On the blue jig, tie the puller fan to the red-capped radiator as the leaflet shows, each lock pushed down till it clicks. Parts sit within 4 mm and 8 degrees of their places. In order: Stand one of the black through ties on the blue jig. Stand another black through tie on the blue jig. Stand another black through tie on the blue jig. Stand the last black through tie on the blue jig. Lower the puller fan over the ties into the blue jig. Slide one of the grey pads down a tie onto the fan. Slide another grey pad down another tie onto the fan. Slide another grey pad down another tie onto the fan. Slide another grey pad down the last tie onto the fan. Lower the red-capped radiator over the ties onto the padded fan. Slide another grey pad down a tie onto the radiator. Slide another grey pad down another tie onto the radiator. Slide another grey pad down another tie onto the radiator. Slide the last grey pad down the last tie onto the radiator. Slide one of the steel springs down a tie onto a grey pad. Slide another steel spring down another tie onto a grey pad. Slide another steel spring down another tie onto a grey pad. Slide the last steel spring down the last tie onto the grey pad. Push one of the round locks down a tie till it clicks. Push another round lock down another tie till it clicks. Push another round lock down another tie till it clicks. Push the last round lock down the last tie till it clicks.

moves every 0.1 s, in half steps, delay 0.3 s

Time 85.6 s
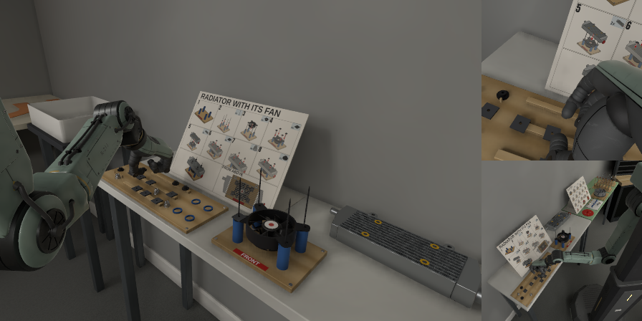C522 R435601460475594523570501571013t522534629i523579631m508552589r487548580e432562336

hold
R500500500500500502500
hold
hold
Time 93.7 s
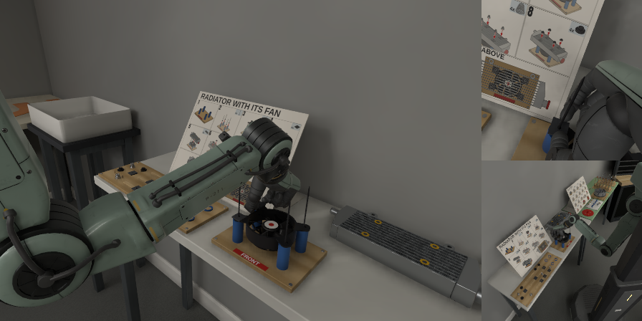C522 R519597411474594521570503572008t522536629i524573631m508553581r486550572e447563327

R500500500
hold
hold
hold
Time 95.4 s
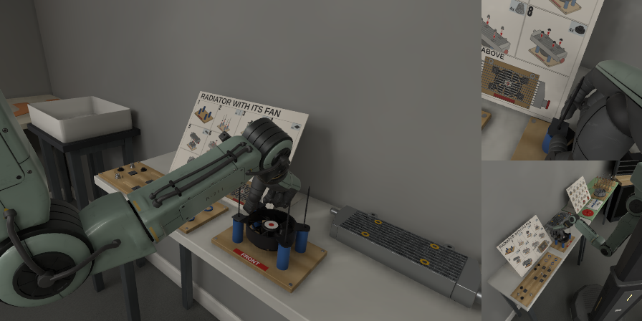C522 R519597411474594521570503572015t522531629i524577631m508553580r487550572e447563327

R500436500m500500505r500499504
R500416500r500500503
R498406500
R490406500m500500501
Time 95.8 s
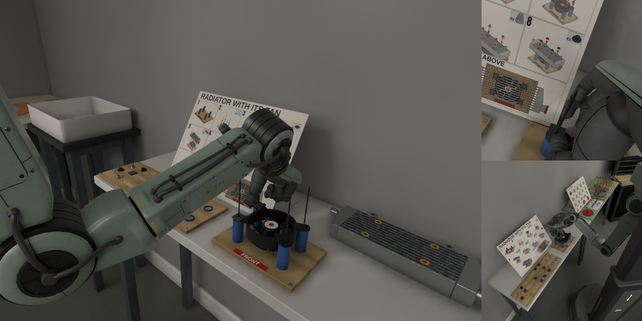C522 R519591411474594521570503572014t522533629i523579631m508553587r487549578e447562327

R459438497
R422478496500498500500
R403508503502498500500
R402524511502498500500
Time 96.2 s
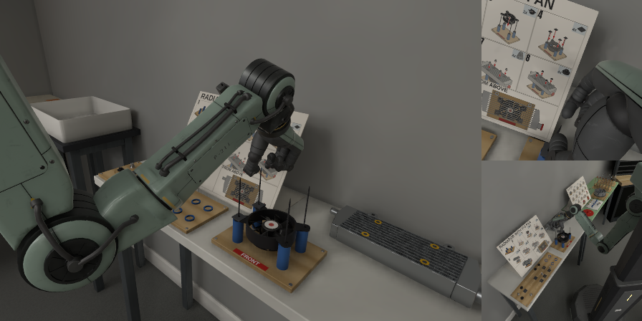C522 R517571411475594522570502571014t522533629i523579631m508552589r487549580e452561331

R408538521502496500500
R416548529504496499500
R422552532
R422552532504496499500
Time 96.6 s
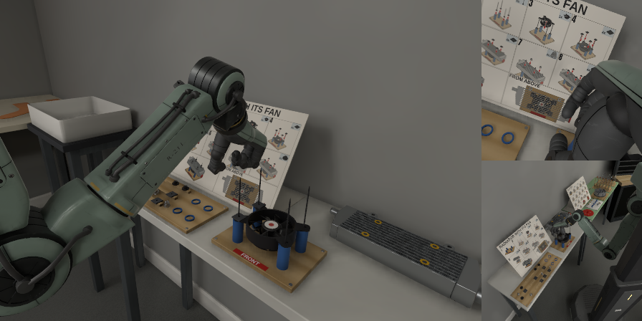C522 R496574412476594522569501572014t522533629i523579631m508552589r487549580e440563324

R421554534
R423554534504498499500
R425554534504498499500
R425554536504496499500
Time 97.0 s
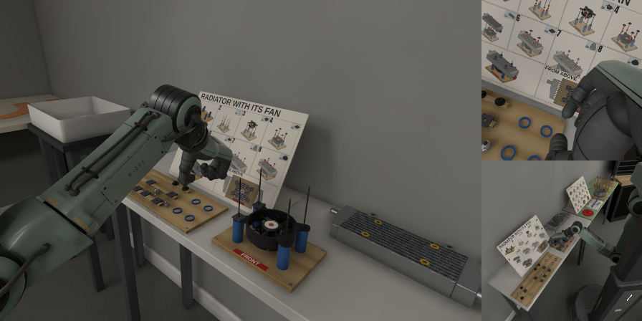C522 R478585419476594523567499574014t522533629i523579631m508552589r487549580e431564315

R427554533
R430550531504498499500
R444538526
R461528519
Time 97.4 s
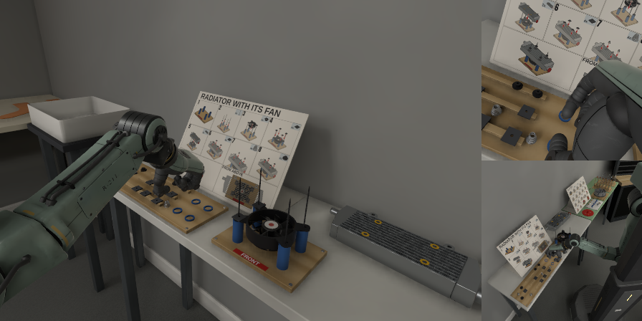C522 R461598427477594524566497575014t522533629i523579631m508552589r487549580e429564309

R479514510
R494504503
hold
hold
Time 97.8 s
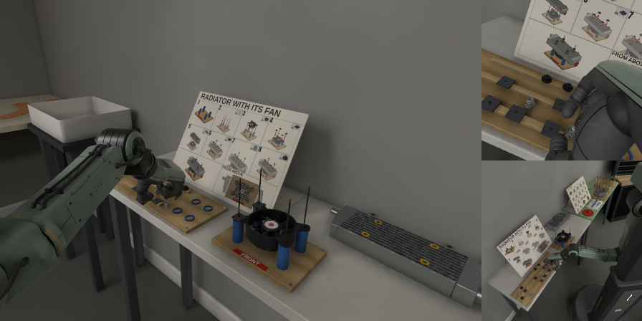C522 R450605432477594525565496576014t522533629i523579631m508552589r487549580e430564308

R502512510
R501524518
R500526512
R501520504
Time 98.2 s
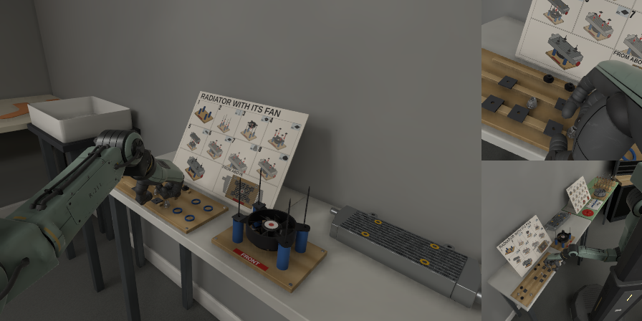C522 R450606432477594525565496576014t522533629i523579631m508552589r487549580e430564308

R500512498
hold
hold
hold
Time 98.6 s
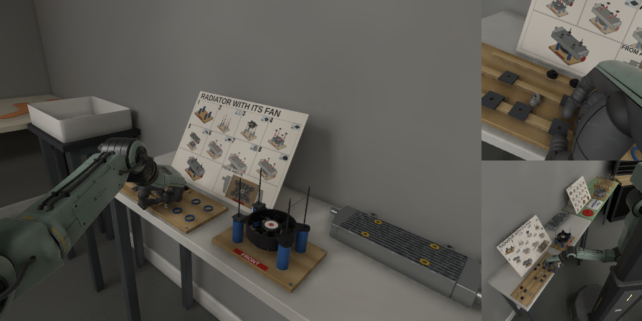C522 R450611435477594525565496576014t522533629i523579631m508552589r487549580e430564310

Rt500502500i500498500
Rt500505500i501495500
Ri501495500
Ri501495500
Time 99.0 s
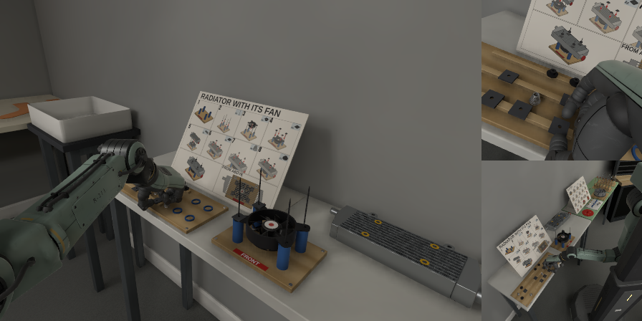C522 R450611435477594525565496576014t522533629i523579631m508552589r487549580e430564310

Rt500498500i500499500
Rt500499499i500498499m500500499r500500499
Rt500501498i500497498m500500496r500500496
Rt500503498i500496498
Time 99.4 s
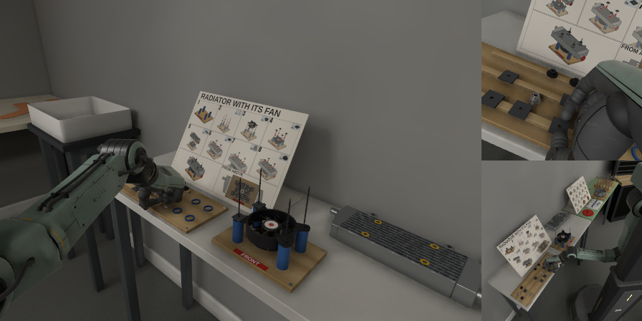C522 R450611434477594525565496576007t522537629i524574631m508552589r487549580e430564310

Rt500503499m500500496r500500496
Rt500501500i500498500m500500496r500500497
Rr500501497
R500498500i500498499
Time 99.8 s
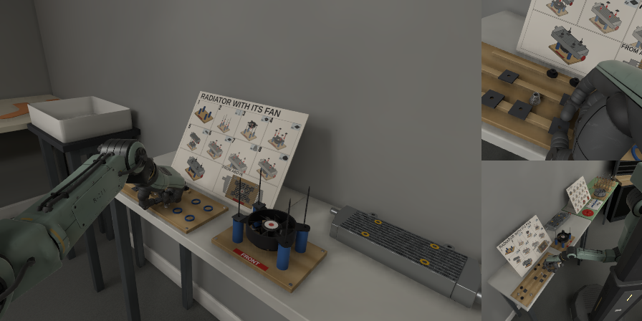C522 R450611434477594525565496576008t522536628i524574630m508552586r487549576e430564310

R502486500
R507472495
R527460481
R547452467
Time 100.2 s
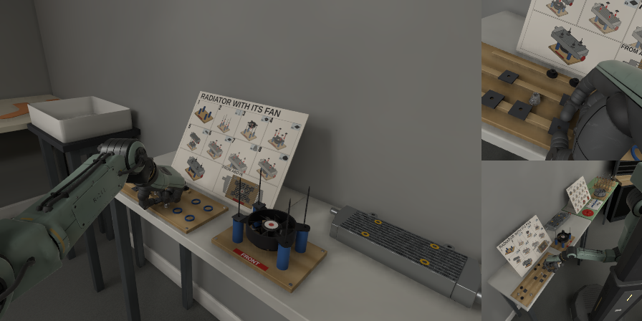C522 R450610434477594525565496576008t522536629i524573631m508552582r487550573e430564310

R560448459
R565444456498502500500
R567444455t500502499i500497499
R567444455498500500500m500500499
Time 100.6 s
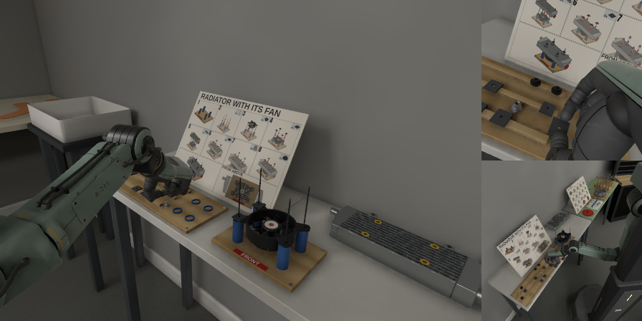C522 R457601429477594526565496576008t522536629i524573630m508552582r487550573e429564308

R569442453498500502500t500503499i501496499m500501498r500500499
R569442453t500504498m500501497r500501498
R569442455
R569444455498502500500m500500498r500501498
